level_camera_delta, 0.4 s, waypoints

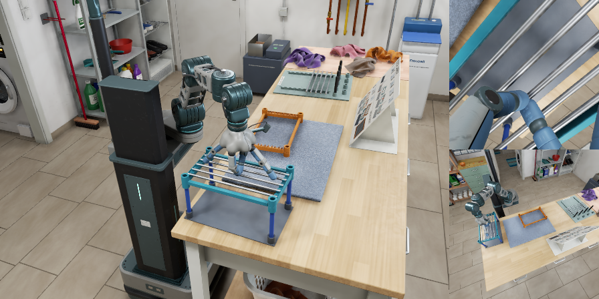R 15 747 1022, 0 100 0, -43 0 -90, 0, tips 0 -6 157, 116 0 145, 0 6 157, -116 0 145. Base. Camera 1812, -2 55 84, 100 4 0

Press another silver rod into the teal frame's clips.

R500521500t500507497i499500500m500492497r502500501 B500500500
